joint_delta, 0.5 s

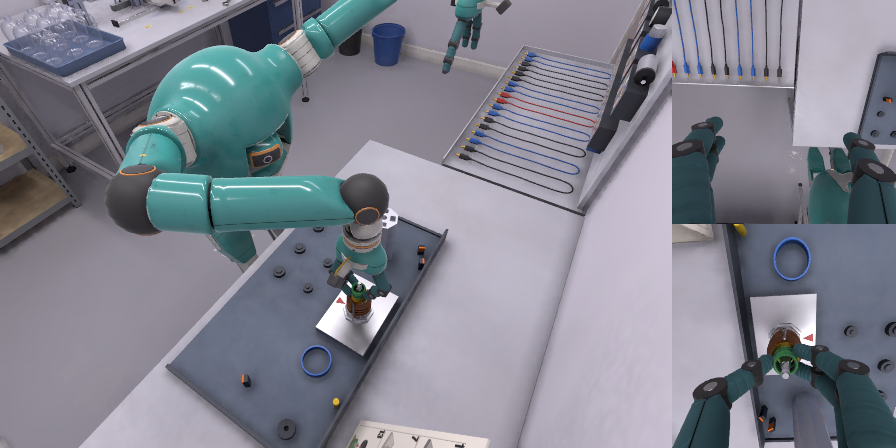R joints 134 69 -101 86 -67 85 40, 569 -240 116, 1 -1 -100, -100 -1 -1, 19, tips 0 -19 145, 12 18 146, -12 17 146. L joints 146 84 -88 81 -66 115 -58, 485 348 301, 0 0 -100, 0 -100 0, 126, tips 0 75 145, 12 -74 147, -12 -74 147. Torso joints 393. Base. Camera 748 -564 728, -38 54 -76, 83 55 -2

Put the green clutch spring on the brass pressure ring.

R500500500500500500500510t500496500i500504500m500504500 B500500500
